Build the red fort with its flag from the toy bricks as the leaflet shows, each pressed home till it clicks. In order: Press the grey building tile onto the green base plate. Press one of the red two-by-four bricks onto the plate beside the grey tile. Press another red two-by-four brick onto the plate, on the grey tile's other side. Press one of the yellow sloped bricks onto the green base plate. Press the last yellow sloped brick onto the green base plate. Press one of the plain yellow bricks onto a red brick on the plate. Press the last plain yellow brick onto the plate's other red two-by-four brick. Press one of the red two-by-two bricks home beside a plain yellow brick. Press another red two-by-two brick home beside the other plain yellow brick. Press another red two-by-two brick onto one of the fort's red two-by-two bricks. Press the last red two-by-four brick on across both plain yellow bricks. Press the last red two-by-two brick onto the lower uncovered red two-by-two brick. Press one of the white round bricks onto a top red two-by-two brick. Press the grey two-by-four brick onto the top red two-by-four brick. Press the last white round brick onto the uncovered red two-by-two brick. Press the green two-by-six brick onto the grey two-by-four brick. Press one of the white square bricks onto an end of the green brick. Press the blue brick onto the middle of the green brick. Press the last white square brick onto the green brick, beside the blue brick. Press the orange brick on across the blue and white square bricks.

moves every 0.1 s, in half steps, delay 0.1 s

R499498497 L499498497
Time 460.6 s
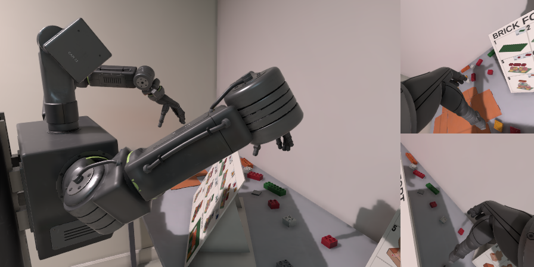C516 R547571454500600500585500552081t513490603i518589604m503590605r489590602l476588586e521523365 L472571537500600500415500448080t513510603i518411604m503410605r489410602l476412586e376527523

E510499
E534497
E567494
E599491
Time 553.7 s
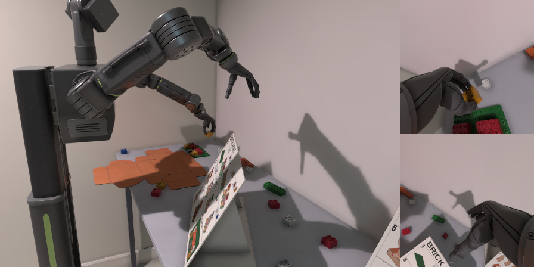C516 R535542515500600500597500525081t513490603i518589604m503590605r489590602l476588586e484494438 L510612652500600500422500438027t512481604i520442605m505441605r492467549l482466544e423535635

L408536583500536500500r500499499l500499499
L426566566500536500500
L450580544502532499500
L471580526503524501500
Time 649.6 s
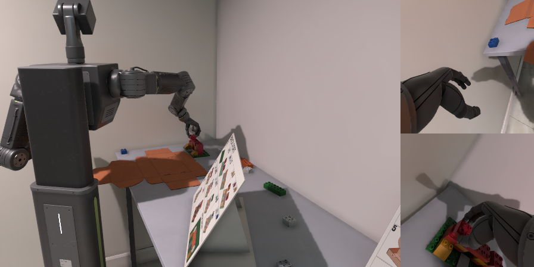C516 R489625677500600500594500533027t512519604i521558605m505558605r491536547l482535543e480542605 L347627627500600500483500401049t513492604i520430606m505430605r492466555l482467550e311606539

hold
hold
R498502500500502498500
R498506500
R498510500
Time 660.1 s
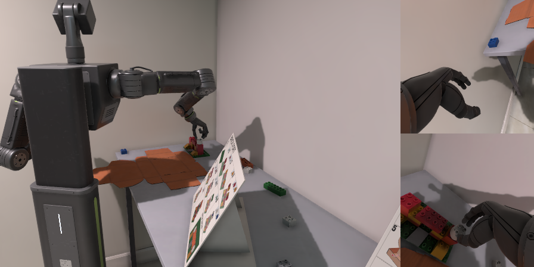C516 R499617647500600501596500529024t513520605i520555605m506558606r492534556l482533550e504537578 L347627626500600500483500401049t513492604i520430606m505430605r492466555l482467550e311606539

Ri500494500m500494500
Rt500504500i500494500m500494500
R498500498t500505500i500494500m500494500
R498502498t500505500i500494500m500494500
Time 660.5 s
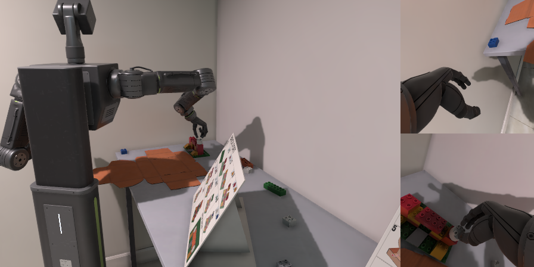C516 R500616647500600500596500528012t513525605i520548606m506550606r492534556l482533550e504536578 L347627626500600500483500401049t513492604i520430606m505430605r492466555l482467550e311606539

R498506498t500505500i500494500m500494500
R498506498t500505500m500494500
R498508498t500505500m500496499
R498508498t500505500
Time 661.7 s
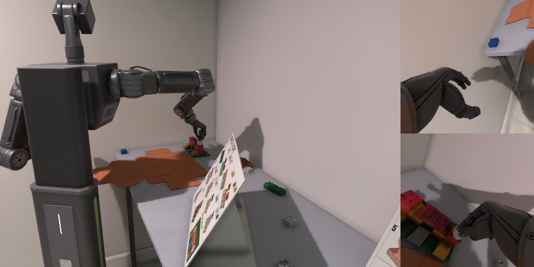C516 R499620647500600500596500528000t512538603i519538604m503539603r492534553l482533547e503537580 L347627626500600500483500401049t513492604i520430606m505430605r492466555l482467550e311605540

Rt501504499i499497499m501497500r500500498l500501498
Rr500501499
Rl500501500
Rl500500501
R500510498
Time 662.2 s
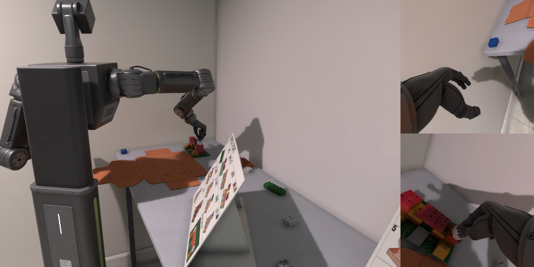C516 R499620647500600500596500529000t512537604i519538604m505538604r492535551l482534546e503538580 L347627626500600500483500401049t513492604i520430606m505430605r492466555l482467550e311605539

R500502498
R500494498
R498482496
R498472496t501502499i500501500m500501500r500500501
R498464496t500491501i502512503m501512502r500500502l500500501
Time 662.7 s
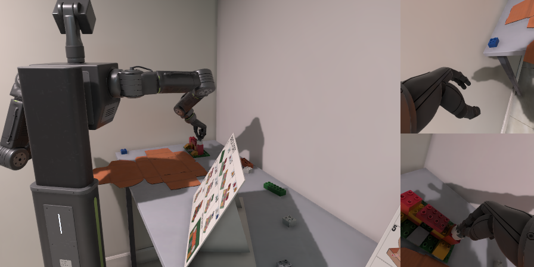C516 R500619647500600500596500529000t512535604i520539605m505539605r492535551l482534546e503537580 L347627627500600500483500401049t513492604i520430606m505430605r492466555l482467550e311605539

R498468498t500478501i502525502m502526502r499500503l500499503
R498480498t500474500i501526501m501528501
Ri500521499m499520499
Rt500490499i498512498r500500502l500500501
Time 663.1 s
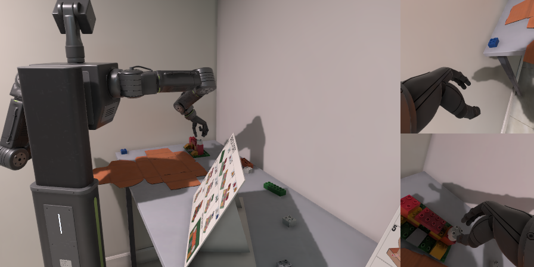C516 R499615647500600500596500528035t513515605i521561607m507564607r491534554l482533549e504536578 L347627626500600500483500401049t513492604i520430606m505430605r492466555l482467550e311605539

Ri499506499
hold
Rr500499501
hold
B498496495
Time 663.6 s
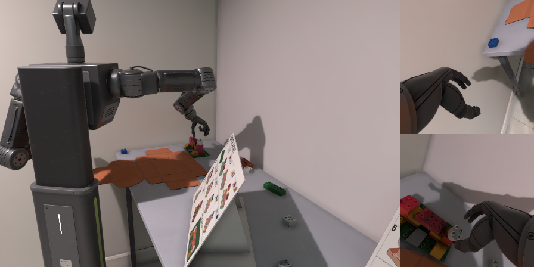C516 R499615647500600500596500528048t512509604i520570606m505569605r491534555l482533550e504535578 L347627626500600500483500401049t513492604i520430606m505430605r492466555l482467550e311605539

B495489485
R502498496 B491480474
B488473464
B484466454
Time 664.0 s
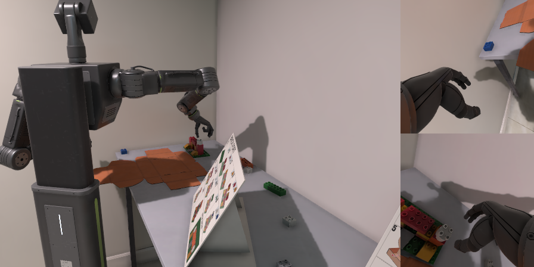C516 R507614640501600500597499524048t513509604i520570606m505569605r491533556l482533550e510535570 L354627626500600500479500402049t513492604i520430606m505430605r492466555l482467550e315605539

B480459446
B477454438
B475450432
B473446427
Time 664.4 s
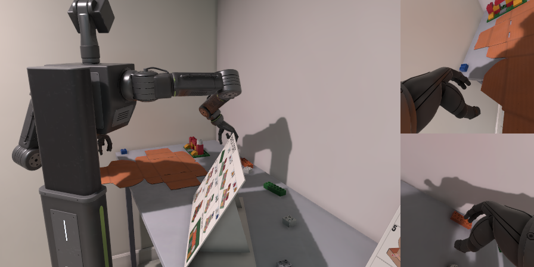C516 R538614607500600500600500509048t513509604i520570606m505569605r491533556l482533550e529535538 L384627617500600500464500407049t513492604i520430606m505430605r492466555l482467550e332605538

B471443423
B470442420
B470441420
B470442421
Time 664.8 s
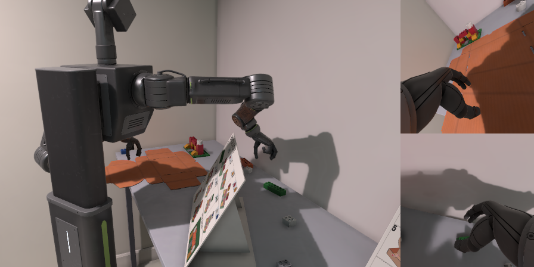C516 R571615552500600500599500486048t513509604i520570606m505569605r491533556l482533550e546535487 L424627596500600500443500418049t513492604i520430606m505430605r492466555l482467550e355605532

B471443423
B473446426
B475450431
B477455438
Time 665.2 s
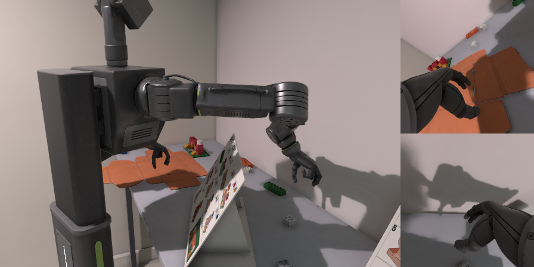C516 R592615489500600500593500464048t513509604i520570606m505569605r491533556l482533550e553535432 L459627567500600500426500433049t513492604i520430606m505430605r492466555l482467550e377605520

B480460446
B484466455
B488473464
B491480474
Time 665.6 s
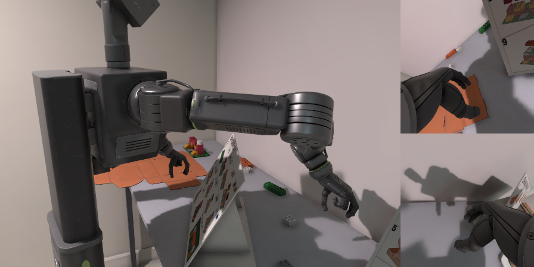C516 R596614442500600500586500449048t513509604i520570606m505569605r491533556l482533550e549535393 L479627541500600500416500446049t513492604i520430606m505430605r492466555l482467550e390605509

B495488484
hold
hold
hold
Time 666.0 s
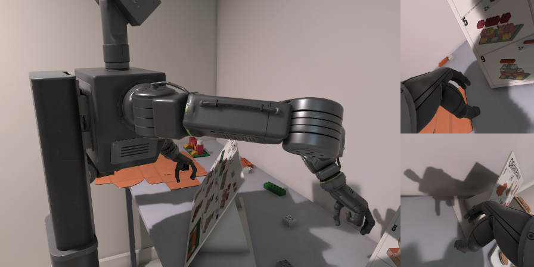C516 R597615427500600500583500444048t513509604i520570606m505569605r491533556l482533550e546535381 L484627532500600500413500451049t513492604i520430606m505430605r492466555l482467550e394605505

hold
hold
hold
hold
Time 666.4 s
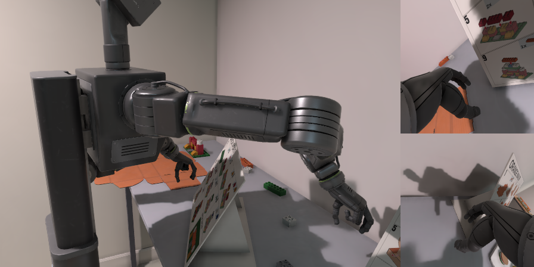C516 R597614428500600500583500444048t513509604i520570606m505569605r491533556l482533550e546535381 L484627533500600500413500451049t513492604i520430606m505430605r492466555l482467550e394605505

hold
R482506484500498500500
R462516464500492500500
R441526443500470500500
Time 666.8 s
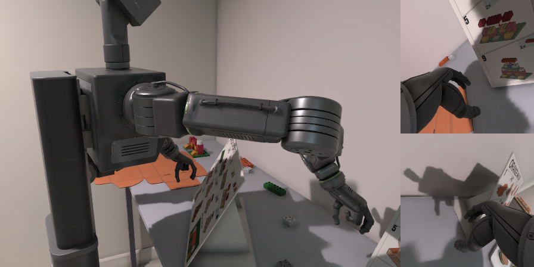C516 R596615428500600500583500444048t513509604i520570606m505569605r491533556l482533550e546535380 L484627533500600500413500451049t513492604i520430606m505430605r492466555l482467550e394605505

R424534432500448500500
R409538434500430500500
R397540445500422500500e410522387
R387538469500420500500e414520404
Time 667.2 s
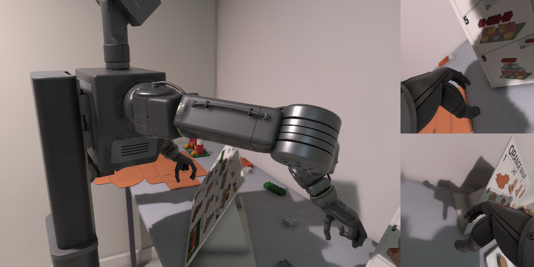C516 R586620418500600500594500465048t513509604i520570606m505569605r491533556l482533550e538537366 L484627533500600500413500451049t513492604i520430606m505430605r492466555l482467550e394605505

R383536489500420500500
R384532508500422500500
R392530521500426500500
R414530520502442501500
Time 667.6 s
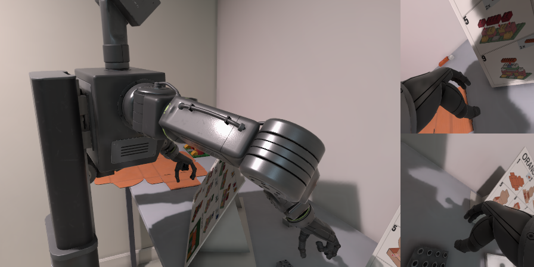C516 R568626414500600499600500509048t513509604i520570606m505569605r491533556l482533550e525540352 L484627533500600500413500451049t513492604i520430606m505430605r492466555l482467550e394605505

R439530516502460501500
R465524510502478501500
R482514506
R493504502500496500500
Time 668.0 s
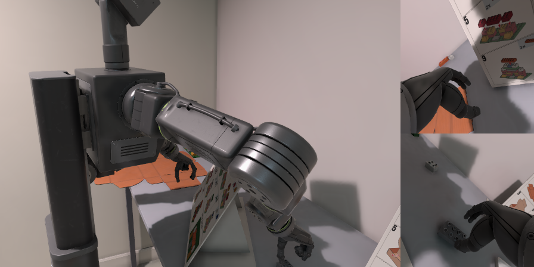C516 R556631417500600500593500536048t513509604i520570606m505569605r491533556l482533550e522541350 L484627533500600500413500451049t513492604i520430606m505430605r492466555l482467550e394605505

hold
hold
hold
R499514502t500506500i500495500m500495500
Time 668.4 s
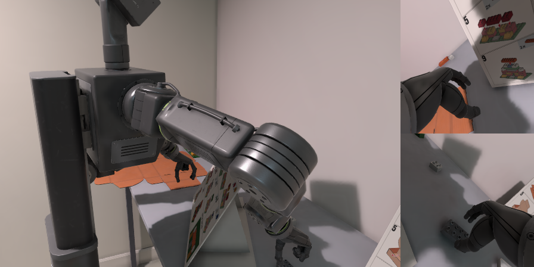C516 R555632417500600500593500537048t513509604i520570606m505569605r491533556l482533550e522541350 L484627533500600500413500451049t513492604i520430606m505430605r492466555l482467550e394605505

R497530503500502500500
R497540503i500495500m500495500
R499538502500502500500t500504500i500495500m500494500e515520516
R497526500500502500500t500504500i500494500m500495500
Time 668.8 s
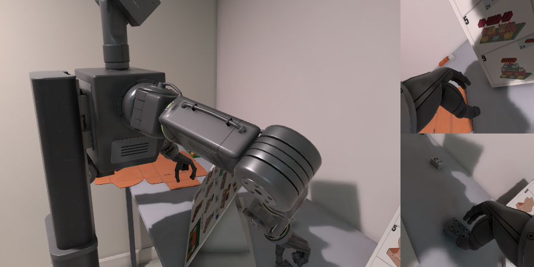C516 R555636417500600500593500537038t513514604i520565606m505564606r491533556l482533550e525542352 L484627533500600500413500451049t513492604i520430606m505430605r492466555l482467550e394605505

R497514500i500494500m500494500
Rt500504500i500494500m500494500
Rt500504500i500494500m500494500
Rt500502500i500498499m500499499
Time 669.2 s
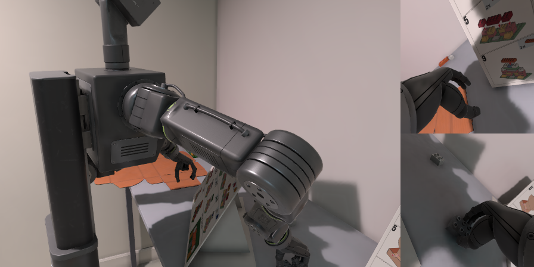C516 R555639417500600500593500536029t513517605i520558606m505558606r491533556l482533550e526544353 L484627533500600500413500451049t513492604i520430606m505430605r492466555l482467550e394605505

Rt501508499i499497499m500497498r500500498l501500499
Rt501514497i499495498m500495497l501500498
Rt501516496i499493498m500493497r500500497
R499484502t501516496i499492498m500492498l501500498
R502458501r500500498l501500498
R515428505500498500500r500500498
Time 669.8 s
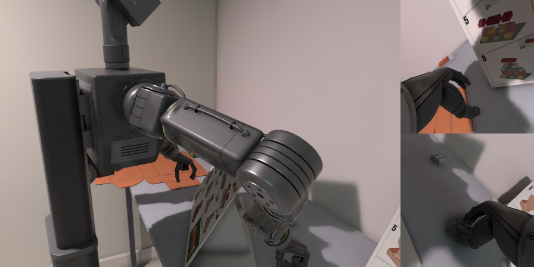C516 R555639417500600500593500536027t513518604i520558605m505558605r491533553l482533548e526544353 L484627533500600500413500451049t513492604i520430606m505430605r492466555l482467550e394605505

R533404510r500500498l500500498
R557394517500496500500
R574394524500494500500r500500498l500500498
R587398528500492500500
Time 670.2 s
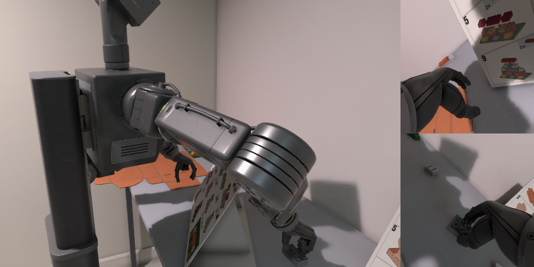C516 R560626419500600500593500537027t513518604i520558605m506558605r492533551l482533545e521540349 L484627533500600500413500451049t513492604i520430606m505430605r492466555l482467550e394605505

R596402530r500500498l500501498
R592400534501494498500
R581396541501494498500
R559390551501494498500r500501499l500501499
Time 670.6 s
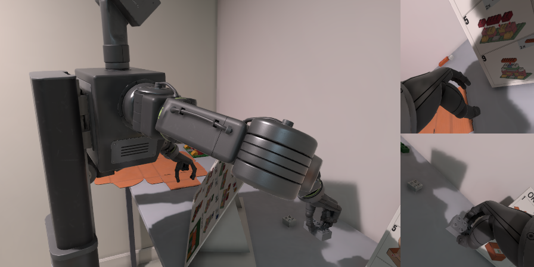C516 R575610423500600500592501540027t513518604i520558605m506558605r492533549l482534543e523538350 L484627533500600500413500451049t513492604i520430606m505430605r492466555l482467550e394605505

R534384561500494500500
R508384570500494500500e535472533 Le498500499
R484384576500494500500
R469386579498494499500r500501499
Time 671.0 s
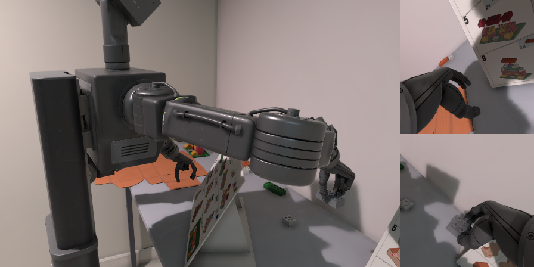C516 R583592432499600500590500543027t513518604i520558605m506558605r492534548l482535543e529535355 L484627533500600500413500451049t513492604i520430606m505430605r492466555l482467550e394605505

R460390579498494499500
R459392578500494500500
R459396578500494500500
R464406569500494500500
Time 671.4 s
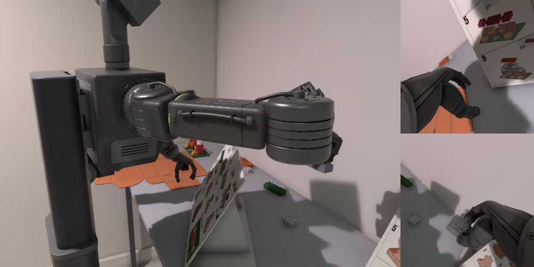C516 R578574445500600500589500546027t513518604i520558605m506558605r492535547l482535543e535530362 L484627533500600500413500451049t513492604i520430606m505430605r492466555l482467550e394605505

R469422558m499492497r499501500e526456546
R477444541e517462533
R486468522500498500500e507472517
Re503490508
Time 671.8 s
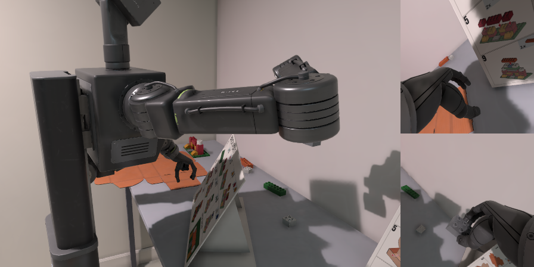C516 R573560455500600499588500548027t513518604i520558605m505558605r491535547l482535542e539523369 L484627533500600500413500451049t513492604i520430606m505430605r492466555l482467550e394605505

hold
hold
hold
hold
